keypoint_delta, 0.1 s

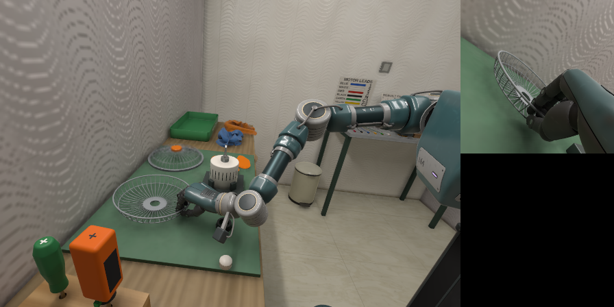R -107 422 503, -54 78 33, -72 -63 30, 0, tips 16 37 124, 21 51 125, 4 50 124, -13 51 121, -28 51 110. Base. Camera 464, 3 42 91, 100 -8 0

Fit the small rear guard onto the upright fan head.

R500498500500499500500499500t505538478i497476488m501492496r501495498l502497499
